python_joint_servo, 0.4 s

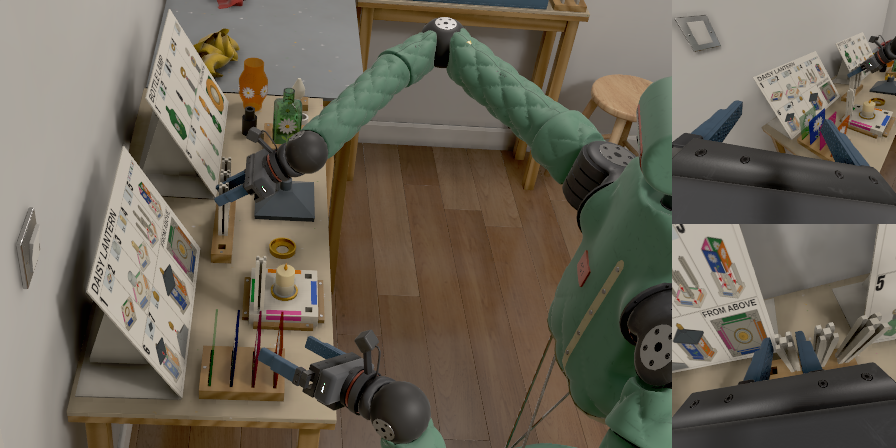R joints 101 65 -106 118 -142 56 75, 840 -350 895, 82 -2 -57, -3 -100 0, 32. L joints 28 29 2 131 -118 67 -29, 716 230 1038, 74 -67 -11, -64 -63 -43, 110. Torso joints 494. Camera 800 1238 2115, -10 -77 -63, -99 6 9
right.servo_j([1.767, 1.127, -1.856, 2.059, -2.485, 0.982, 1.311])
right.gripper.move(0.032)
left.servo_j([0.486, 0.500, 0.029, 2.284, -2.056, 1.163, -0.508])
left.gripper.move(0.110)
torso.move(0.494)

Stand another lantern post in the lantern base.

right.servo_j([1.766, 1.126, -1.856, 2.058, -2.484, 0.981, 1.311])
right.gripper.move(0.000)
left.servo_j([0.488, 0.500, 0.028, 2.283, -2.056, 1.164, -0.507])
